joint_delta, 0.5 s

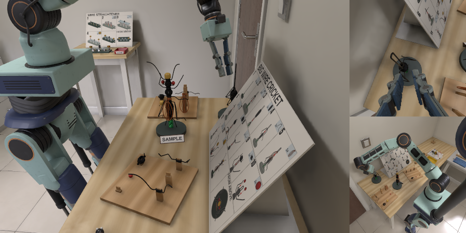R joints 1 59 49 83 107 -74 126, 603 169 183, 24 -38 -89, -84 -54 0, 22. Torso joints 427. Base. Camera 532 -727 489, -12 86 -49, 99 12 -5

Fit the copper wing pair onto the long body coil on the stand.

R582445539666425610405503 B500500500
